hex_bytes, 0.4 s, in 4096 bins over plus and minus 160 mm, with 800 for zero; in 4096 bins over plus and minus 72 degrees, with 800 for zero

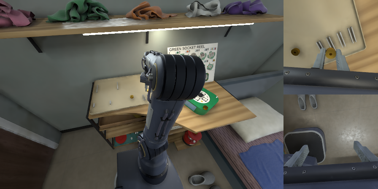R 420 467 -350, 0 100 0, 20 0 -98, 110. L 49 451 462, 0 100 0, 96 0 -29, 24. Base. Head 78 47. Camera 1309, 0 73 68, 100 0 0

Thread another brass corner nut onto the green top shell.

8058018038008008000008C4C4A7028058015DAFFF800800800800800
